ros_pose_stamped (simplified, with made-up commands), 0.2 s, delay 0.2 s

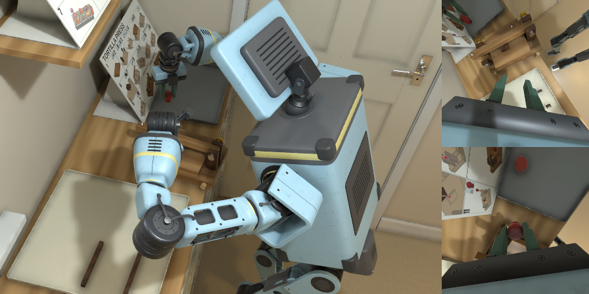R 582 -175 134, 0 -1 -100, -66 -75 0, 30. L 406 150 241, 10 -46 -88, -82 46 -33, 36. Base. Camera -84 1152 1380, 22 -67 -71, -91 -41 10
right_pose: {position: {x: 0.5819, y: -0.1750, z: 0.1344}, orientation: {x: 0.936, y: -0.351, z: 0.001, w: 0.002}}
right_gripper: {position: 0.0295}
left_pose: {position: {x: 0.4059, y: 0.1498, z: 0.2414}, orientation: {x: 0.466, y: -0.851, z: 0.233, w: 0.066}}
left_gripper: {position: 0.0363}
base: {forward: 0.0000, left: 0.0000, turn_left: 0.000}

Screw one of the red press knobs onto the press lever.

right_pose: {position: {x: 0.5875, y: -0.0702, z: 0.1616}, orientation: {x: 0.827, y: -0.562, z: 0.002, w: -0.001}}
right_gripper: {position: 0.0006}
left_pose: {position: {x: 0.4058, y: 0.1500, z: 0.2418}, orientation: {x: 0.466, y: -0.851, z: 0.233, w: 0.066}}
base: {forward: 0.0001, left: -0.0002, turn_left: 0.000}
